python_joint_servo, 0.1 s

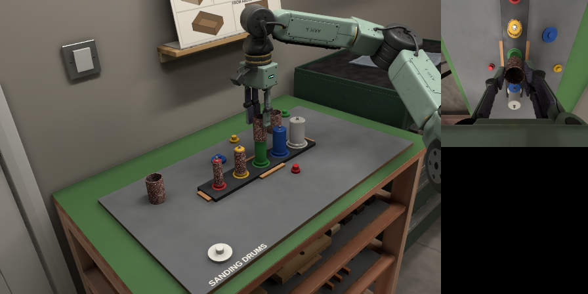R joints 43 111 -72 98 -66 104 -28, 685 89 161, 0 0 -100, 100 0 0, 35. Torso joints 611. Base. Camera 43 733 579, 69 -54 -48, -65 -76 -7
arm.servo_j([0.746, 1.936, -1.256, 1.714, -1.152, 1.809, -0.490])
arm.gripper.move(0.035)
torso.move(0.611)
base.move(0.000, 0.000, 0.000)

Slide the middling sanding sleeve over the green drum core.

arm.servo_j([0.751, 1.915, -1.276, 1.742, -1.172, 1.786, -0.481])
arm.gripper.move(0.033)
